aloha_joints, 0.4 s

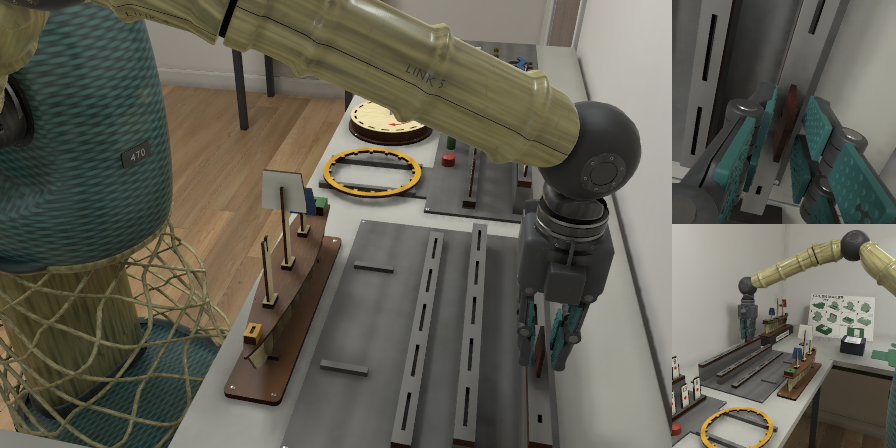R joints 127 10 33 74 -35 -64 103, 893 -78 100, 0 0 -100, 95 31 0, 22. Torso joints 486. Base. Camera 960 -615 591, -43 71 -56, 86 51 -1
[2.218, 0.170, 0.570, 1.300, -0.617, -1.119, 1.802, 0.20, 0.486, 0.000, 0.000, 0.000]

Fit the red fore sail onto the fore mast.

[2.217, 0.170, 0.570, 1.299, -0.616, -1.119, 1.801, 0.00, 0.486, 0.000, 0.000, 0.000]
